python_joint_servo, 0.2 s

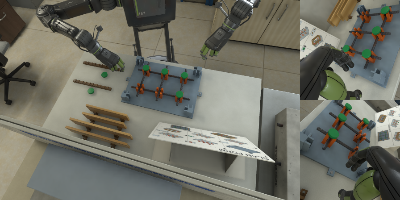R joints 85 81 -83 129 101 -56 -16, 355 -224 121, 0 0 -100, 47 88 0, 48, tips 15 15 125, 24 79 125, 7 78 126, -10 40 66, -21 39 59. L joints 66 72 -45 116 104 -77 -19, 404 254 192, 1 0 -100, -49 87 0, 49, tips 15 -15 124, 24 -79 125, 6 -78 125, -10 -40 66, -22 -40 60. Torso joints 350. Base. Camera 976 -29 916, -45 -4 -89, 10 99 -9
right.servo_j([1.486, 1.410, -1.448, 2.258, 1.758, -0.984, -0.285])
right.gripper.move(0.048)
right.move_thumb(0.015, 0.015, 0.125)
right.move_index(0.024, 0.079, 0.125)
right.move_middle(0.007, 0.078, 0.126)
right.move_ring(-0.010, 0.040, 0.066)
right.move_little(-0.021, 0.039, 0.059)
left.servo_j([1.150, 1.252, -0.794, 2.016, 1.817, -1.350, -0.326])
left.gripper.move(0.049)
left.move_thumb(0.015, -0.015, 0.124)
left.move_index(0.024, -0.079, 0.125)
left.move_middle(0.006, -0.078, 0.125)
left.move_ring(-0.010, -0.040, 0.066)
left.move_little(-0.022, -0.040, 0.060)
torso.move(0.350)
base.move(0.000, 0.000, 0.000)

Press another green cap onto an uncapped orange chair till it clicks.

right.servo_j([1.487, 1.409, -1.448, 2.259, 1.757, -0.984, -0.284])
right.move_thumb(0.015, 0.016, 0.125)
right.move_index(0.024, 0.079, 0.126)
left.move_thumb(0.015, -0.014, 0.124)
left.move_middle(0.006, -0.079, 0.125)
left.move_ring(-0.010, -0.041, 0.066)
left.move_little(-0.022, -0.040, 0.059)
